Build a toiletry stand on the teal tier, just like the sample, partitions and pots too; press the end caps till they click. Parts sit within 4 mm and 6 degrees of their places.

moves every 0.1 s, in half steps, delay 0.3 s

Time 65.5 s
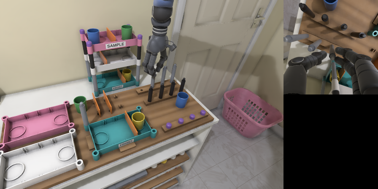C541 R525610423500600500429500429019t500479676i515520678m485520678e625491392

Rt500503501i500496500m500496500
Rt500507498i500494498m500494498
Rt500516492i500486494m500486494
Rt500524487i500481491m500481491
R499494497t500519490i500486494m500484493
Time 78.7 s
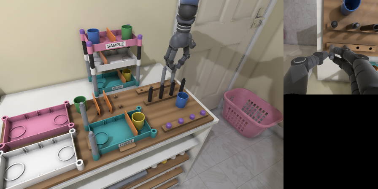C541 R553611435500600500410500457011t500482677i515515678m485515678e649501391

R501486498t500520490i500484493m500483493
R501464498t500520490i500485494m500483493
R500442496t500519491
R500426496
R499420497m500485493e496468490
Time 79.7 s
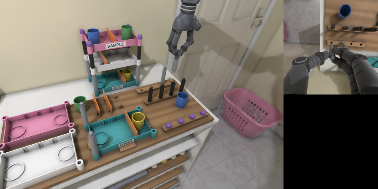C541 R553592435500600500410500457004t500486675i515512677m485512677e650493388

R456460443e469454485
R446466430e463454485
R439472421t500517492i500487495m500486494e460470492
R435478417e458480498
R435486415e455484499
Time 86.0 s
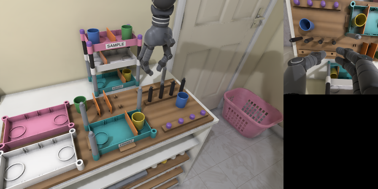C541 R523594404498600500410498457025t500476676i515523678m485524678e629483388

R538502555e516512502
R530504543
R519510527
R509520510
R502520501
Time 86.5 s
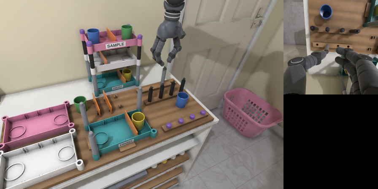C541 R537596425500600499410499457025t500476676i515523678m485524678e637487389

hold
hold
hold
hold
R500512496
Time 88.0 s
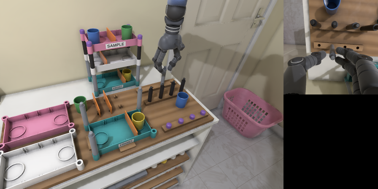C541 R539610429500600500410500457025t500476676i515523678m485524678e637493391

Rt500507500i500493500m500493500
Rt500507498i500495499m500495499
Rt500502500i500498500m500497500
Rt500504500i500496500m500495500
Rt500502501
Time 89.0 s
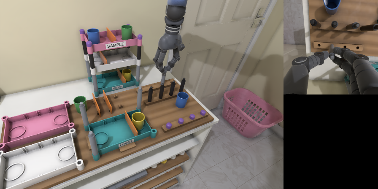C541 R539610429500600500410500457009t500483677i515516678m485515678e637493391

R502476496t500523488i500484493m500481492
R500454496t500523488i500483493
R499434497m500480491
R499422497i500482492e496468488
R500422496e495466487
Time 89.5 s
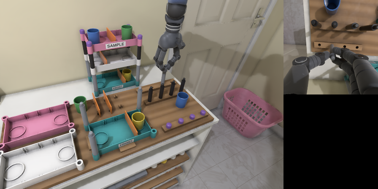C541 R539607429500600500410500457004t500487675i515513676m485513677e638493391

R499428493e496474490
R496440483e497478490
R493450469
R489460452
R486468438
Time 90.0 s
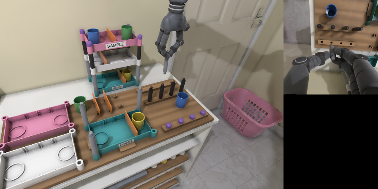C541 R539588428499600500410500457003t500487674i515513676m485513677e639485387

R484476422
R483484411e498488495
R480492401e493488495
R478496396e490494498
R479502394e487498501
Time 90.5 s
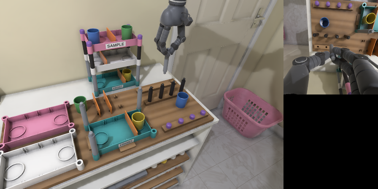C541 R536580412500600501410500457003t500487674i515513676m485513677e640480385

R479506394e484498502
R477508393e478496502
R477512393e473496502
R479514394e469496502
R479518398e464498503
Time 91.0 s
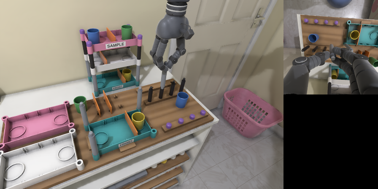C541 R530581384500600501410501457003t500487674i515513676m485513677e637477384

R481520408e464502503
R485524420e465506505
R487528441e471510508
R491534458499500502500
R496540477
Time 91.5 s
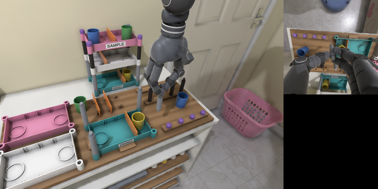C541 R524586357500600501410501457003t500487674i515513676m485513677e626474383

R499544491
R501542498
R501534498
R500518496
R500504496
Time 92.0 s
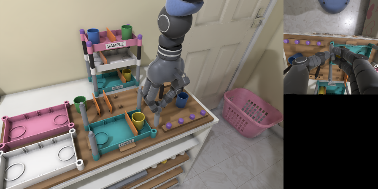C541 R522597350500600501410500457003t500487674i515513676m485513677e619477386

hold
hold
R501500498499500502500e511500500
R499502497498500506500e522510505
R500504496498500506500
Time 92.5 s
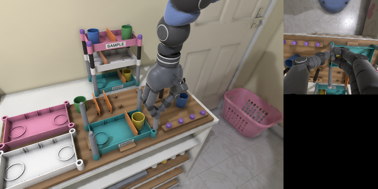C541 R522601350500600501410500457003t500487674i515513676m485513677e618480387

R502506496498500504500
R501508498
R499508497
R499508497
R499508497
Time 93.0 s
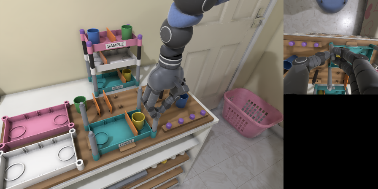C541 R522603350496600499410496457003t500487674i515513676m485513677e620482388

R502508496
R502508496
R499506497
hold
R502498496
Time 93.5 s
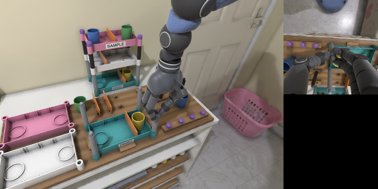C541 R522606350496600499410496457003t500487674i515513676m485513677e620484389

hold
hold
R499498497
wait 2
Rt500515493i500488495m500487494
Rt500503499i500497499m500497499
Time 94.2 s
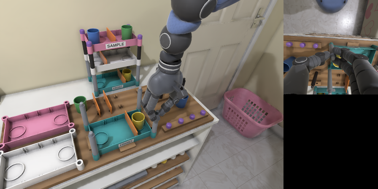C541 R522606350496600499410496457003t500487674i515513676m485513677e620484389

Rt500499500i500501500m500501500
Rt500498500i500502500m500502500
Rt500497500i500503500m500503500
Rt500495500i500506500m500506500
Rt500483501i500517501m500517500
Rt500476501i500526501m500525500
Rt500472501i500528501m500528501
Rt500472501i500527501m500527501
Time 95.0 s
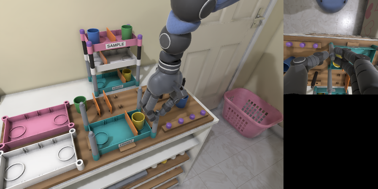C541 R522607350496600499410496457014t500482675i515518677m485518677e620485389

Rt500472500i500526500m500527500
R499496497t500473500i500527500m500527500
Rt500476500i500525500m500524500
Rt500484500m500517500
Rt500491499i500508499
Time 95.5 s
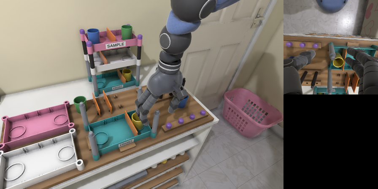C541 R522607350496600499410496457096t500440677i515559679m485559678e620485389

hold
Rt500498500
Rt500499500
hold
hold
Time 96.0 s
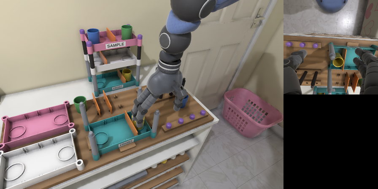C541 R522606350496600499410496457137t500420676i515579678m485579679e620484389

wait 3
R501496498
hold
hold
R500496496
R500494496
R502488496
R501470498
R499452497
R500444496
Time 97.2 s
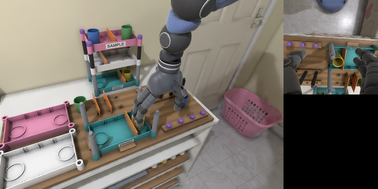C541 R522606350496600499410496457138t500419676i515579678m485580679e620484389

R498448495e512476487
R490462494
R476474490
R459486485
R443492481
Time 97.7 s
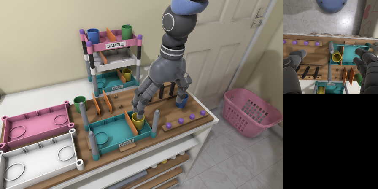C541 R522595350496600499410496457138t500419676i515579678m485580679e623479386

R428496475e424488490
R415498470e413486486
R405498468e405492485
R401500466e402498481
R401500466e404502480
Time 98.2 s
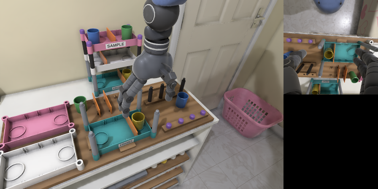C541 R509591346496600499410496457138t500419676i515579678m485580679e609474384

R407502468501498503500e411504479
R420502474501492503500e424504480
R432502476502484501500e435504480
R440500478502474501500e444502479
R446500480499466502500e451500478
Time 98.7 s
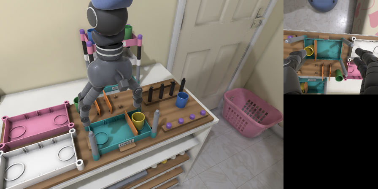C541 R483592338497600499410497457138t500419676i515579678m485580679e581472377

R449500481499464502500
R452502485502464501500
R454502486502464501500
R457502484500462500500
R459504483500462500500
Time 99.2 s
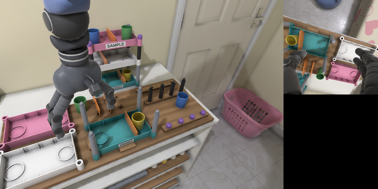C541 R467593333497600499422497438138t500419676i515579678m485580679e565471370

R459504483502464501500e459496473
R459504485502464501500e458496470
R459504485502464501500e459500473
R460506486502464501500e459502474
R460506486500464500500e459502473
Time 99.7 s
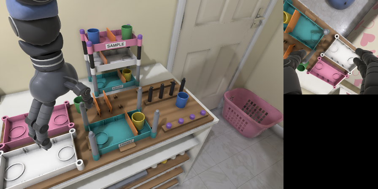C541 R454594329498600499452498412138t500419676i515579678m485580679e553470363

R461508484500464500500
R461510484502464501500
R459512485502464501500
R459514485502464501500
R459518483502464501500
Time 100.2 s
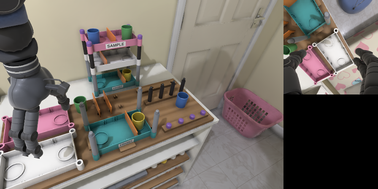C541 R442597326499600499485498401138t500419676i515579678m485580679e542469355

R461522484500464500500e455512467
R465530486500466500500e457514467
R472538489502468501500e460522475
R484548491502470501500e468528489
R495556496502476501500e475532498
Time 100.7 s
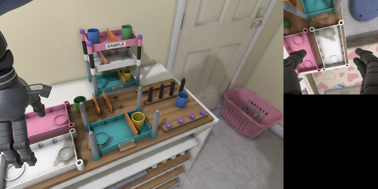C541 R431602322500600499520499402138t500419676i515579678m485580679e531471346

R499562497e478540506
R501560498e481542510
R501548498e484536508
R502532496
R500514496
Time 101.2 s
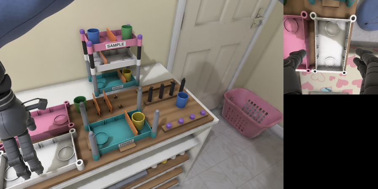C541 R427617321500600500543500410138t500419676i515579678m485580679e522478342

hold
hold
R500514496
R500532496e489542515
R500536496e492556525
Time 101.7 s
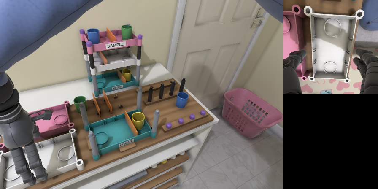C541 R427625321500600500542500409138t500419676i515579678m485580679e520483343

R499530497
R499514497
R500502496
hold
hold
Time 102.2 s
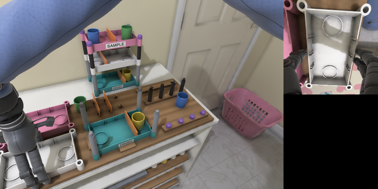C541 R426632321500600500542500409138t500419676i515579678m485580679e519491347

hold
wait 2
R502498496
hold
R501498498
hold
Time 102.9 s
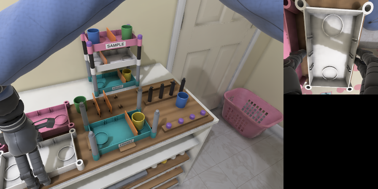C541 R426633321500600500542500409138t500419676i515579678m485580679e519491347

hold
Rt500506500i500495500m500497499
hold
Ri500495500m500496499
Rt500502500i500495500m500495500
Rt500501500i500495500m500494500
Rt500502500i500494500m500494500
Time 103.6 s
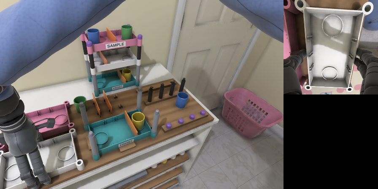C541 R427633320500600500542500409133t500422677i515577678m485578678e519491347

Rt500503500i500500501m500494500
Rt500505501i500495501m500496501
Rt500517503i500486502m500487502
Rt500530502i500476501m500478502
R501486498t500533501i500475501m500475501
R501466498t500534500i500473500m500473501
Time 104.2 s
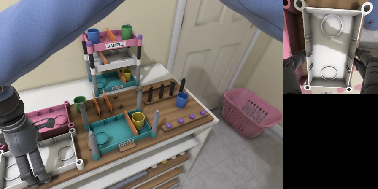C541 R427633320500600501542501409123t500425676i515571678m485571678e519491347

R501444498
R502428496
R499418497
R499410497e517452485
R501412498e518450483
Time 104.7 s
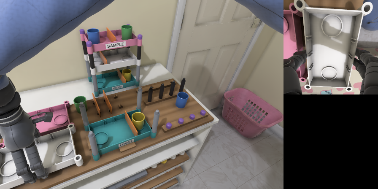C541 R427625321500600501542501409120t500428677i515570678m485570678e521488347

R504420500e518458488
R509430504e520466493
R517438507e522468498
R524446510e526472504
R531452513e532474511
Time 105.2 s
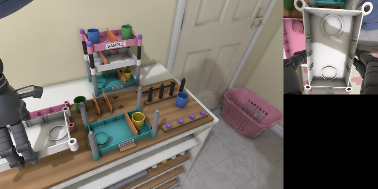C541 R427602321500600501542501409120t500428677i515570678m485570678e527474344

R540460519e539476516
R548466524
R558474528
R567480532
R575488537e565486537
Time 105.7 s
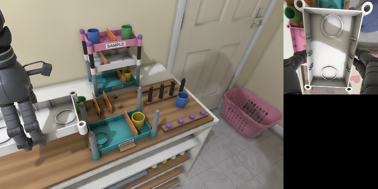C541 R436590325500600500542501409120t500428677i515570678m485570678e537464346

R583494540e568488539
R587498542e573494543
R590504545e577500544
R590506545e577502540
R587506542e575504537
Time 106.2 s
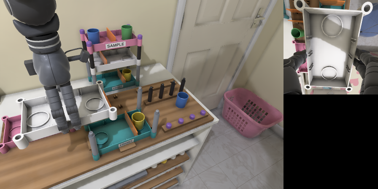C541 R456587336499600501542501409120t500428677i515570678m485570678e555459356

R580506537e571518544
R569504533e566536551
R556506527e552532541
R546508521
R528510511
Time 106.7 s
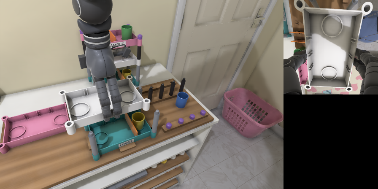C541 R480589348499600501542501409120t500428677i515570678m485570678e578460368

R513518501
R503518499
hold
R501498498
hold
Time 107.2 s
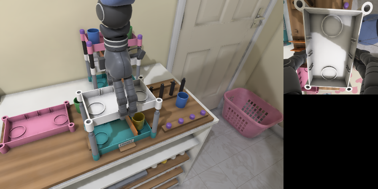C541 R489594353500600500542500409120t500428677i515570678m485570678e587465375

hold
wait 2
R499496497
hold
R500494496
hold
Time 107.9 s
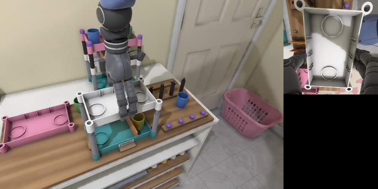C541 R489595353500600500542500409120t500428677i515570678m485570678e587466376

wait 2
R500498496
R500502494501500503500
R500502494
R500502496
R500504496
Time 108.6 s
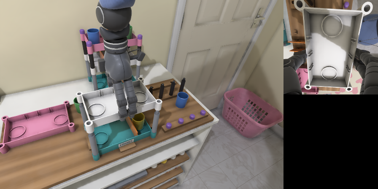C541 R488595353500600501542501409120t500428677i515570678m485570678e587466375

R500504496
R501504498
R501506498
R501506498
R500508496
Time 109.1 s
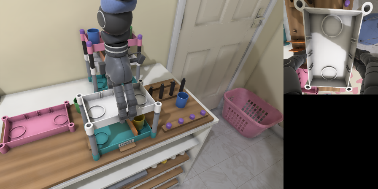C541 R488597352499600501542501409120t500428677i515570678m485570678e587467376

R500508496
R502506496
R501502498
hold
hold
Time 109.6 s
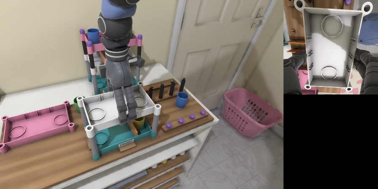C541 R488600352499600501542501409120t500428677i515570678m485570678e586469377

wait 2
Rt500520501i500483501m500484501
Rt500503500i500497500m500497500
Rt500499500i500501500m500501500
Rt500498500i500502500m500503500
Rt500497500i500503500m500503500
Rt500495500i500506500m500506500
Rt500494500i500508500m500507500
Rt500496500i500506500
hold
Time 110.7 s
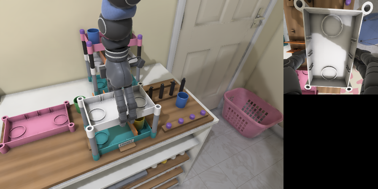C541 R488600352499600501542501409126t500424677i515572678m485573678e586470377

hold
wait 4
R500492496
R500478496e503488493
R501464498
R501458498
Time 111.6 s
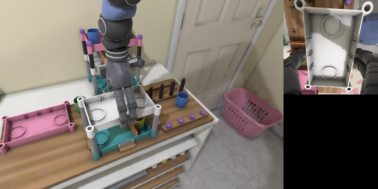C541 R488600352499600501542501409139t500418677i515580678m485580678e586470377

R499466497
R500482496
hold
hold
R495484507t500504500i500498500m500497500
